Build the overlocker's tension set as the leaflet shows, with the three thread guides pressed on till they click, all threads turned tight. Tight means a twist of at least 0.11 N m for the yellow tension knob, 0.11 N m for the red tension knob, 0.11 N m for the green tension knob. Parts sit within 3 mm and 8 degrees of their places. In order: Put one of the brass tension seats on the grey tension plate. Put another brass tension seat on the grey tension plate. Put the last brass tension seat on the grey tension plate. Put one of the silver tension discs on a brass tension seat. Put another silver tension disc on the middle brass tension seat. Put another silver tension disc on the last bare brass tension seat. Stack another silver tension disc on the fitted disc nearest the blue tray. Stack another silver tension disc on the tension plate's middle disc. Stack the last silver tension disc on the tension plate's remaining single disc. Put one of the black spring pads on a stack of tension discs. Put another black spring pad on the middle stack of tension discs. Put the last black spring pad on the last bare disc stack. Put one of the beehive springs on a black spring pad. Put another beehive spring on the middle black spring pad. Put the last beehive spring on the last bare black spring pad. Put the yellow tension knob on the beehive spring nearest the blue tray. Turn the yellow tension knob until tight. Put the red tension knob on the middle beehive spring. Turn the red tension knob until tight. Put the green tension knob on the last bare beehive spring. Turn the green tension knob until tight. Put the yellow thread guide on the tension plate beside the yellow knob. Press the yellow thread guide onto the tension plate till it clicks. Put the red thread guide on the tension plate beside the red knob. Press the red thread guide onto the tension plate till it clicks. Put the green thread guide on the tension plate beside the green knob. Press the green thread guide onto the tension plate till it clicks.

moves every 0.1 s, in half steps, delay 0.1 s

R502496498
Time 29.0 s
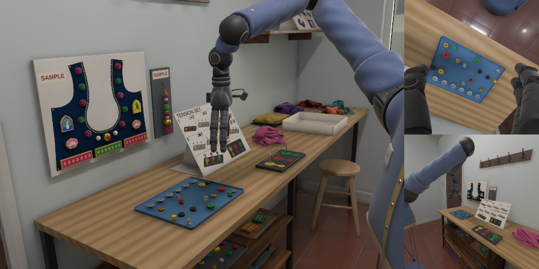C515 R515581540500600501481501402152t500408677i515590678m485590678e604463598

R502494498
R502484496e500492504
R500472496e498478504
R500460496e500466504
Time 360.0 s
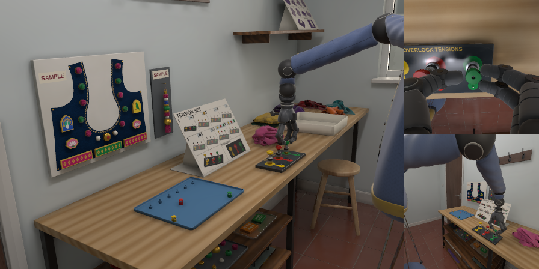C515 R598627670500600500566500575027t500475658i515523660m485524660e688497627

hold
Rt500506500i500495500m500495500
hold
Ri500495500m500495500
Rt500498500i500501500m500495500
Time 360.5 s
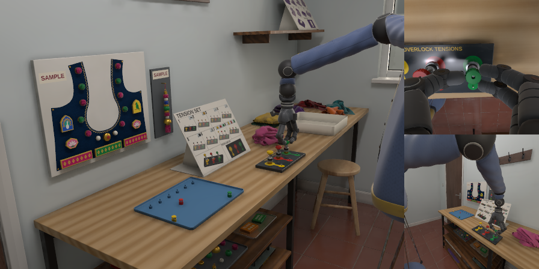C515 R598627670500600500566500575022t500477658i515521660m485522660e688497627

Ri500501500m500499500
Rt500502498i500496498m500498498
Rt500508497i500492497m500495497
Rt500509496i500491496m500493496
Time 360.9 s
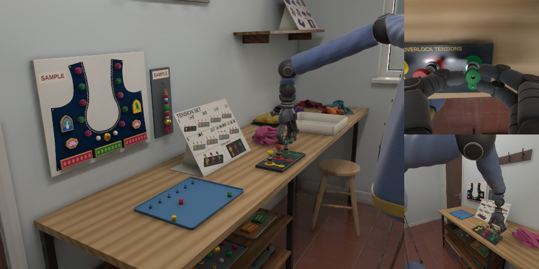C515 R598627670500600500566500575018t500478657i515520660m485518660e688497627

R498496498500514500500
R498496498500552500500t500506497i500493497m500495498
R498496498500582500500t500507497i500492497m500494498e496512502
R500496500500592500500t500508496i500491496m500493497
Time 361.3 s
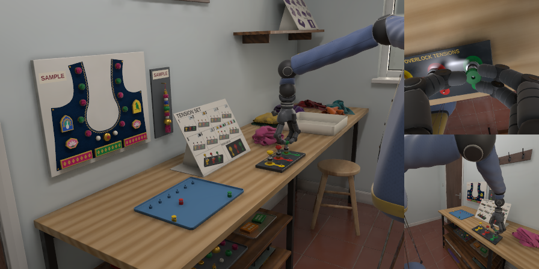C515 R598627670500600500583500556015t500480657i515519659m485517659e688498627

R500496500500594500500t500510495i500490495m500491496
R500496500500596500500t500511494i500489495m500491496
R500496500500596498500e496512502
R500496500500594498500m500491496
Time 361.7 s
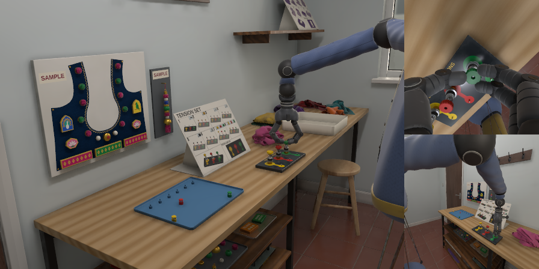C515 R598627670499600500600501496014t500481657i515518659m485517659e689501627

R502496500502594500500
R502496500502594500500
R504498500500594500500e494512502
R504498500500594500500
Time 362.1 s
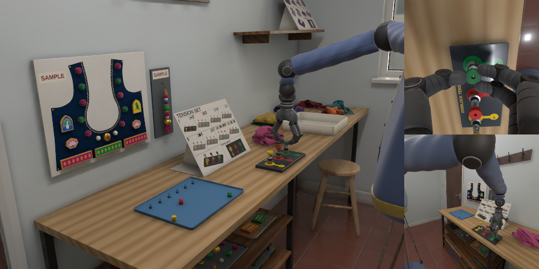C515 R598627671500600500572500431014t500481657i515518660m485516659e690504627

R504498498500594500500
R504498498500594500500
R504498498500594500500
R504498496500594500500e498510500
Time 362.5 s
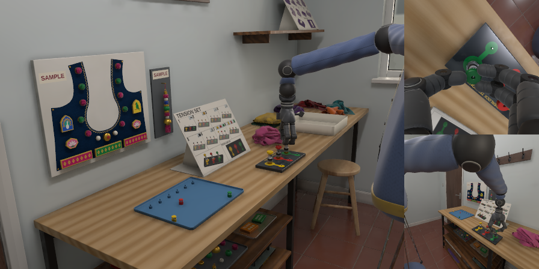C515 R598627671500600500500500400014t500481657i515518660m485517659e691506627

R504498496498594500500
R504498496498594500500
R504498496500594500500e500512500
R504498494500594500500
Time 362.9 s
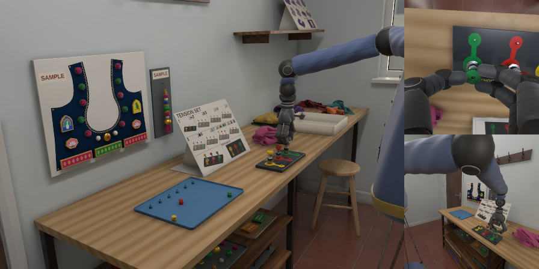C515 R599627671500600500441500419014t500481657i515518660m485517659e692509627

R504498494500594500500
R504498494500596500500
R502498494500596500500
R502498494500594500500e496504502
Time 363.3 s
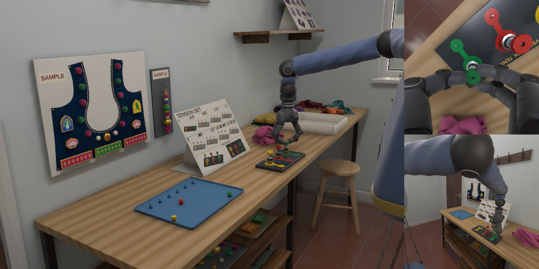C515 R599627671500600500401500488014t500481657i515518660m485517659e693511627

R500498494500594500500
R500498494500594500500
R500498494500596500500
R500498494500594500500e498512500
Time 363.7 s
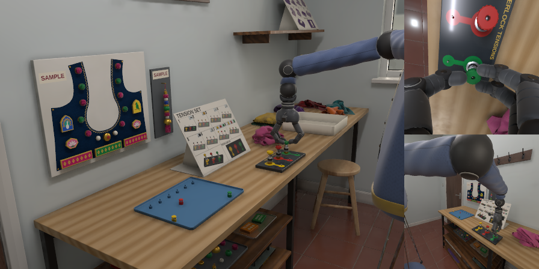C515 R599627670500600500417500555014t500481657i515517660m485517659e694513627

R500498496500566500500
R500498496500528500500
hold
hold
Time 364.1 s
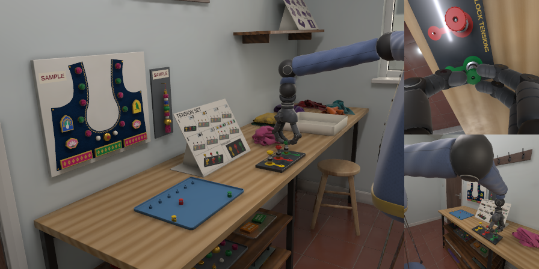C515 R599627670500600500444500583014t500481657i515517659m485518659e693514627

R502498496500522500500e494490502
R500498496500538500500e492486501
R502498498500528500500
Rt500511496m500488495
